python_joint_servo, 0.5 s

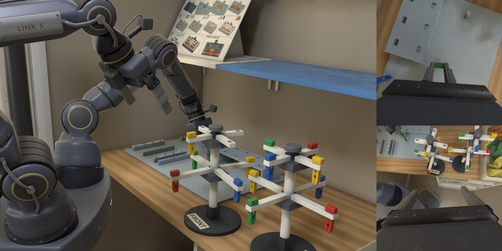R joints -26 -22 2 114 -5 66 -22, 308 -133 405, 38 41 -83, 73 -68 0, 110. L joints 17 47 -50 80 58 63 -122, 473 507 75, 35 -29 -89, -64 -77 0, 23. Torso joints 584. Base. Camera 405 -973 597, -1 96 -28, 100 1 2
right.servo_j([-0.454, -0.391, 0.029, 1.986, -0.088, 1.157, -0.385])
right.gripper.move(0.110)
left.servo_j([0.298, 0.814, -0.875, 1.397, 1.009, 1.099, -2.135])
left.gripper.move(0.023)
torso.move(0.584)
base.move(0.000, 0.000, 0.000)

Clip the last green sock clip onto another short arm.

right.servo_j([-0.454, -0.391, 0.030, 1.982, -0.088, 1.162, -0.383])
left.servo_j([0.077, 0.646, -0.975, 1.580, 0.925, 1.069, -2.063])
left.gripper.move(0.015)
torso.move(0.583)
